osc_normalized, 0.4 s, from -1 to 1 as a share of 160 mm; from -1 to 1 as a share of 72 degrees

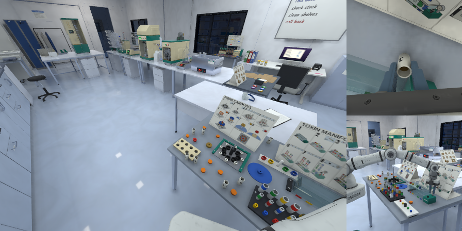R 453 -625 52, 0 0 -100, -5 -100 0, 23. Base. Camera 7 174 746, 77 22 -60, 28 -96 0

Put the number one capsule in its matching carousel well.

[0.001, -0.001, 0.179, 0.000, 0.000, 0.028, 0.69, 0.000, 0.000, 0.000]
